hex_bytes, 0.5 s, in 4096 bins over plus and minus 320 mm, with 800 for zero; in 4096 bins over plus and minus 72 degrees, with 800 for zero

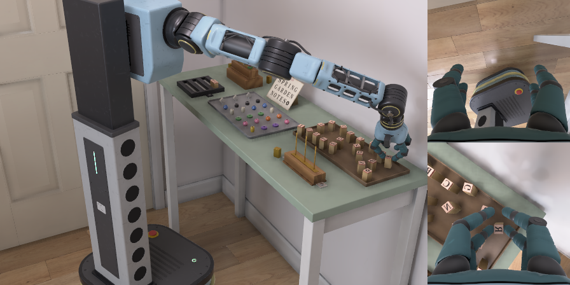R 495 748 1343, 22 88 42, 88 0 -47, 11, tips 19 -14 131, 19 13 130, -19 16 132, -19 -16 131. L -451 1161 1969, 0 100 0, 96 0 30, 112, tips 19 66 131, 19 -66 131, -19 -66 131, -19 66 131. Base. Camera 1626, -1 47 88, 100 1 0

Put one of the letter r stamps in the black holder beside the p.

8497FE7777FD7FC801DFA8008008008008008008007F97F88008067F9800800800800800800000800800800800800800800800800800800800800800800
